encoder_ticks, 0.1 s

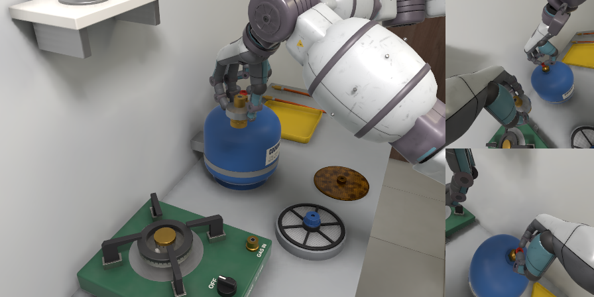R joints 96 7 -71 71 38 -80 58, 882 155 254, 0 0 -100, 100 4 0, 5, tips 24 39 134, 27 73 136, 9 56 79. L joints 76 44 -28 85 67 -82 -14, 836 352 321, 1 0 -100, -83 55 -1, 47, tips 22 -24 153, 34 -91 155, 9 -91 154. Torso joints 489. Base. Camera 641 1061 700, 26 -79 -55, -95 -31 1
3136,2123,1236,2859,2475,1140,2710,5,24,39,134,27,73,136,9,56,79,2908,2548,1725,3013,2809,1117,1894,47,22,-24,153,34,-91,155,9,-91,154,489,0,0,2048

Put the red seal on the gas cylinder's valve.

3130,2122,1234,2855,2471,1146,2710,0,25,49,129,29,64,131,9,56,79,2909,2548,1725,3012,2809,1117,1894,32,24,-53,146,32,-75,152,9,-76,150,488,0,0,2048
